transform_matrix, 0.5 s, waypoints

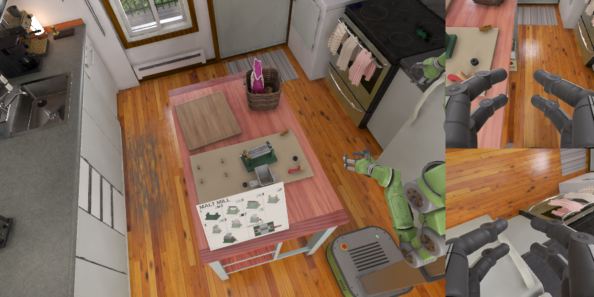R 681 -247 369, 43 -3 -90, 87 -24 43, 27, tips 18 -21 146, 18 21 147, -18 21 146, -18 -22 147. L 408 212 228, 78 4 -62, 2 -100 -4, 31, tips 18 24 146, 18 -23 146, -18 -23 146, -18 23 146. Base. Camera -109 883 1439, 54 -6 -84, -25 -96 -10
right matrix: 0.228 0.873 0.431 0.681 0.971 -0.236 -0.034 -0.247 0.072 0.427 -0.901 0.369; gripper: 0.027; thumb: 0.018 -0.021 0.146; index: 0.018 0.021 0.147; middle: -0.018 0.021 0.146; ring: -0.018 -0.022 0.147
left matrix: 0.626 0.017 0.780 0.408 -0.022 -0.999 0.040 0.212 0.780 -0.042 -0.625 0.228; gripper: 0.031; thumb: 0.018 0.024 0.146; index: 0.018 -0.023 0.146; middle: -0.018 -0.023 0.146; ring: -0.018 0.023 0.146
base: 0.000 0.000 0.000

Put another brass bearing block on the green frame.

right matrix: 0.227 0.871 0.435 0.679 0.971 -0.236 -0.035 -0.246 0.072 0.430 -0.900 0.370
left matrix: 0.623 0.017 0.782 0.406 -0.021 -0.999 0.039 0.213 0.782 -0.041 -0.622 0.229
base: 0.080 0.006 0.002
